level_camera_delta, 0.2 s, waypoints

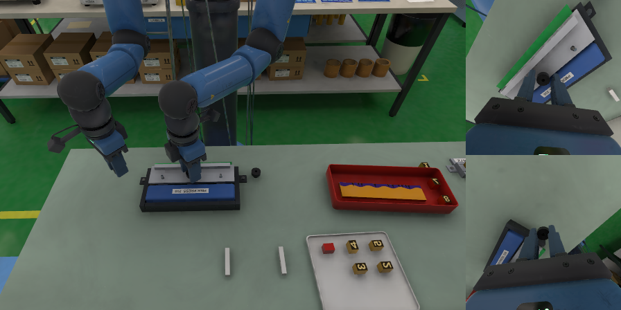R -284 543 452, 0 100 0, -73 0 69, 23. L -108 567 456, 0 100 0, 58 0 -81, 33. Base. Camera 631, 0 74 67, 100 0 0

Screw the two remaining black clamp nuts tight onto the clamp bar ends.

R500500500500500500477 L500500500500443500500 B500500500
